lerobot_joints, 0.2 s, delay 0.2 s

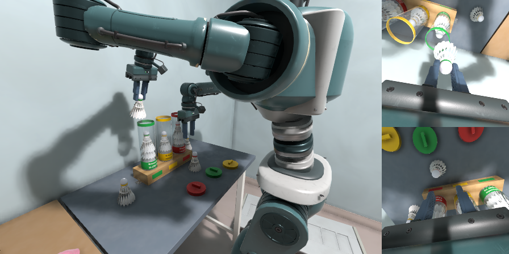R joints 72 23 -88 102 -107 88 -104, 410 -43 190, 1 1 -100, -4 100 1, 44. L joints 103 37 -92 101 -95 87 -114, 511 143 377, 29 2 -96, -3 100 1, 24. Torso joints 484. Base. Camera -77 565 461, 59 -76 -29, -79 -61 0
{"right_j1.pos": 72.4, "right_j2.pos": 23.4, "right_j3.pos": -87.7, "right_j4.pos": 101.7, "right_j5.pos": -107.0, "right_j6.pos": 88.2, "right_j7.pos": -104.1, "right_grip.pos": 40, "left_j1.pos": 102.7, "left_j2.pos": 37.1, "left_j3.pos": -92.2, "left_j4.pos": 101.4, "left_j5.pos": -94.9, "left_j6.pos": 86.9, "left_j7.pos": -114.3, "left_grip.pos": 22, "t1.pos": 483.6, "forward.pos": 0.0, "left.pos": 0.0, "turn_left.pos": 0.0}

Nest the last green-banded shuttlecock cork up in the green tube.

{"right_j1.pos": 67.0, "right_j2.pos": 28.0, "right_j3.pos": -91.7, "right_j4.pos": 104.1, "right_j5.pos": -112.7, "right_j6.pos": 82.6, "right_j7.pos": -104.5, "right_grip.pos": 40, "left_j1.pos": 102.0, "left_j2.pos": 33.4, "left_j3.pos": -93.0, "left_j4.pos": 102.7, "left_j5.pos": -96.2, "left_j6.pos": 86.0, "left_j7.pos": -109.4, "left_grip.pos": 19, "t1.pos": 483.4, "forward.pos": 0.0, "left.pos": 0.0, "turn_left.pos": 0.0}
